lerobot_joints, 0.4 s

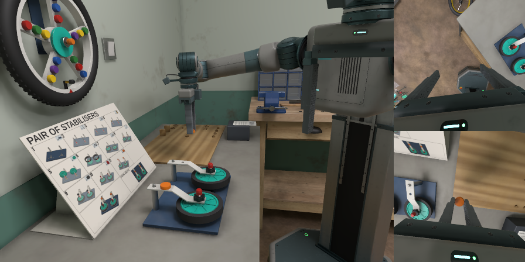R joints 69 62 -64 121 85 -101 101, 498 -348 144, -1 -1 -100, -70 -72 1, 28. L joints 107 52 -89 107 104 -100 71, 563 299 304, 0 0 -100, 26 -97 0, 128. Torso joints 679. Base. Camera 978 519 442, -48 -83 -29, -86 51 -4
{"right_j1.pos": 68.5, "right_j2.pos": 62.1, "right_j3.pos": -64.2, "right_j4.pos": 121.3, "right_j5.pos": 85.0, "right_j6.pos": -101.2, "right_j7.pos": 100.8, "right_grip.pos": 22, "left_j1.pos": 106.8, "left_j2.pos": 51.8, "left_j3.pos": -89.4, "left_j4.pos": 106.9, "left_j5.pos": 103.7, "left_j6.pos": -100.1, "left_j7.pos": 71.2, "left_grip.pos": 100, "t1.pos": 678.8, "forward.pos": 0.0, "left.pos": 0.0, "turn_left.pos": 0.0}

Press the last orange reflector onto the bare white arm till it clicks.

{"right_j1.pos": 74.9, "right_j2.pos": 44.5, "right_j3.pos": -70.0, "right_j4.pos": 108.0, "right_j5.pos": 82.2, "right_j6.pos": -102.2, "right_j7.pos": 105.1, "right_grip.pos": 1, "left_j1.pos": 106.8, "left_j2.pos": 51.9, "left_j3.pos": -89.4, "left_j4.pos": 107.0, "left_j5.pos": 103.7, "left_j6.pos": -100.0, "left_j7.pos": 71.2, "left_grip.pos": 100, "t1.pos": 679.3, "forward.pos": 0.0, "left.pos": 0.0, "turn_left.pos": 0.0}
